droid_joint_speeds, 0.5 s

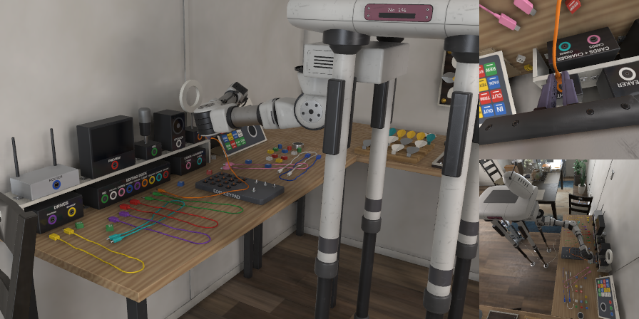R joints -8 77 84 84 -43 -85 -75, 849 -325 142, 57 -1 -82, 0 100 -1, 11. Torso joints 663. Base. Camera -345 1243 665, 53 -79 -30, -83 -56 1

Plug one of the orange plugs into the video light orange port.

[0.00, -0.01, 0.03, 0.00, 0.09, 0.04, -0.03, 1.00, 0.000, 0.000, 0.000, 0.000]
